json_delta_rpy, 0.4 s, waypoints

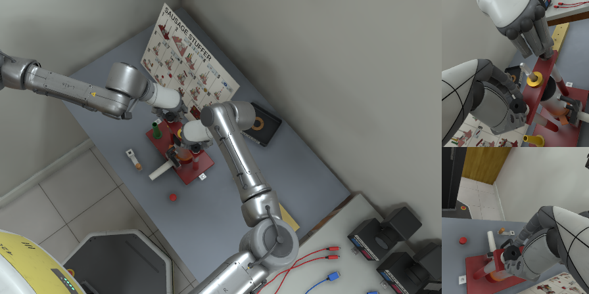R 583 15 261, 0 -1 -100, -66 75 -1, 11, tips 15 31 134, 16 70 135, 7 47 75, -11 43 67. L 606 144 260, 0 1 -100, -65 76 1, 22, tips 15 -31 134, 26 -69 135, 7 -68 135, -11 -44 66. Base. Camera 324 -217 1340, 27 15 -95, 65 -76 7

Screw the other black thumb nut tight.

{"right": {"position": {"x": 0.1, "y": -1.5, "z": -0.8}, "rotation": {"roll": 0.7, "pitch": -0.4, "yaw": -46.5}, "grip": 0.00, "thumb": {"thumb_x": 1.4, "thumb_y": 20.3, "thumb_z": -6.2}, "index": {"index_x": 3.5, "index_y": -21.2, "index_z": -7.4}, "middle": {"middle_x": 0.0, "middle_y": 0.0, "middle_z": -4.0}, "ring": {"ring_x": 0.0, "ring_y": 1.0, "ring_z": -4.0}}, "left": {"position": {"x": 0.3, "y": 0.1, "z": 0.1}, "rotation": {"roll": -0.4, "pitch": 0.4, "yaw": -45.5}, "grip": 0.07, "thumb": {"thumb_x": 1.0, "thumb_y": -19.4, "thumb_z": -6.0}, "index": {"index_x": -1.5, "index_y": 8.9, "index_z": -2.7}, "middle": {"middle_x": -0.4, "middle_y": 9.1, "middle_z": -3.6}, "ring": {"ring_x": 0.0, "ring_y": -1.5, "ring_z": -4.8}}, "base": {"forward": 0.1, "left": 0.0, "turn_left": 0.0}}
